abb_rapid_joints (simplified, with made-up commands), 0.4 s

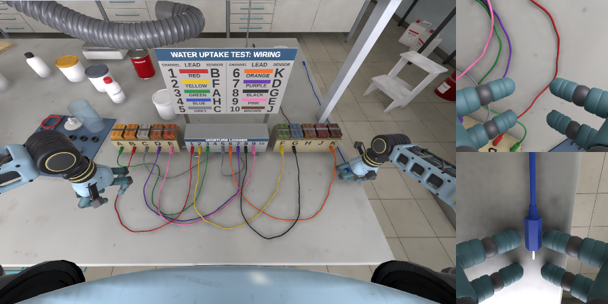R joints 31 65 -52 74 73 -67 95, 437 -477 -8, 0 0 -100, -1 -100 0, 17, tips 19 -17 109, 19 17 109, -19 16 108, -19 -16 108. L joints 46 94 -67 133 77 -73 -13, 319 338 131, 0 0 -100, -56 83 0, 28, tips 19 22 109, 19 -22 109, -19 -22 109, -19 22 109. Torso joints 856. Base. Head 0 56. Camera 123 0 644, 56 0 -83, 0 -100 0
T_ROB_R: MoveAbsJ [31.1,64.8,-52.1,74.3,72.9,-67.3,95.3], v10, fine, tool0;
T_ROB_R: g_MoveTo 17.4;
T_ROB_R: Set_thumb [18.6,-16.9,108.6];
T_ROB_R: Set_index [18.6,16.7,108.6];
T_ROB_R: Set_middle [-18.6,16.3,108.5];
T_ROB_R: Set_ring [-18.6,-16.3,108.5];
T_ROB_L: MoveAbsJ [45.9,93.7,-67.0,133.3,77.1,-72.8,-13.5], v10, fine, tool0;
T_ROB_L: g_MoveTo 28.4;
T_ROB_L: Set_thumb [18.6,22.4,109.2];
T_ROB_L: Set_index [18.6,-22.2,109.2];
T_ROB_L: Set_middle [-18.6,-22.2,109.2];
T_ROB_L: Set_ring [-18.6,22.3,109.2];
Set_torso [856.4];
Set_base [0.0,0.0,0.0];
Set_head [0.0,56.2];

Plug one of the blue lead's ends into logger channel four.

T_ROB_R: MoveAbsJ [31.2,64.5,-52.2,74.0,72.7,-67.2,95.2], v10, fine, tool0;
T_ROB_R: g_MoveTo 6.8;
T_ROB_R: Set_thumb [18.6,-11.9,109.6];
T_ROB_R: Set_index [18.6,11.5,108.7];
T_ROB_R: Set_middle [-18.6,10.6,109.2];
T_ROB_R: Set_ring [-18.6,-10.7,109.2];
T_ROB_L: MoveAbsJ [45.9,93.5,-67.0,133.3,77.1,-73.0,-13.4], v10, fine, tool0;
T_ROB_L: Set_index [18.6,-22.3,109.1];
T_ROB_L: Set_middle [-18.6,-22.3,109.1];
T_ROB_L: Set_ring [-18.6,22.4,109.1];
Set_base [0.0,-0.1,0.0];
Set_head [0.2,56.1];
